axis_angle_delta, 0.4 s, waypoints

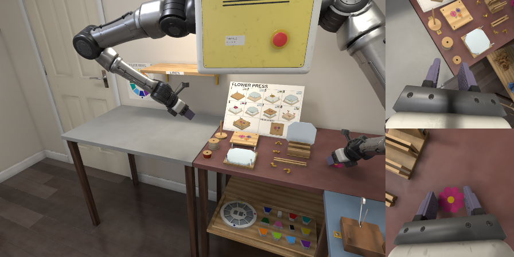R 260 -408 21, 61 23 -76, 34 -94 0, 56. L 242 265 228, 45 -54 -71, -77 -64 0, 40. Base. Camera -744 14 633, 88 21 -43, 21 -98 -5

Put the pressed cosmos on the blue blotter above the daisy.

right position: -0.2 5.0 4.1; rotation: 0.20 0.20 0.96 12.3; gripper: 5.4
left position: 0.0 0.0 0.0
base: 0.0 0.0 0.0
